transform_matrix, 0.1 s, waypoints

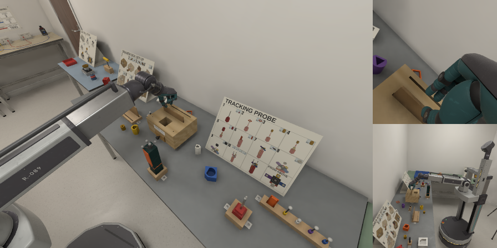R 799 -187 213, 2 -1 -100, 98 -20 2, 16, tips 15 32 122, 24 63 123, 6 63 123, -8 31 78, -18 32 70. Base. Camera 202 -598 756, 63 33 -70, 41 -91 -6
matrix: 0.196 0.980 0.020 0.799 0.980 -0.196 -0.012 -0.187 -0.008 0.022 -1.000 0.213; gripper: 0.016; thumb: 0.015 0.032 0.122; index: 0.024 0.063 0.123; middle: 0.006 0.063 0.123; ring: -0.008 0.031 0.078; little: -0.018 0.032 0.070
base: 0.000 0.000 0.000

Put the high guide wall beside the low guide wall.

matrix: 0.185 0.982 0.019 0.812 0.983 -0.185 -0.011 -0.110 -0.008 0.020 -1.000 0.217; thumb: 0.016 0.032 0.122; index: 0.024 0.063 0.124; middle: 0.006 0.062 0.123; ring: -0.008 0.032 0.077
